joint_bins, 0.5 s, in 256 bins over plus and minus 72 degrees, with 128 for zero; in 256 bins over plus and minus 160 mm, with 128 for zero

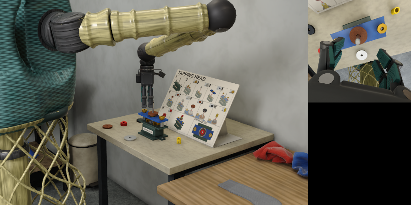R joints 103 48 57 133 -100 -67 -53, 514 -153 168, 0 0 -100, -68 -74 0, 78. Torso joints 829. Base. Camera -811 -1478 708, 69 67 -28, 70 -72 1

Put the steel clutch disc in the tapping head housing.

114 118 118 133 102 134 117 177 127 128 128 128
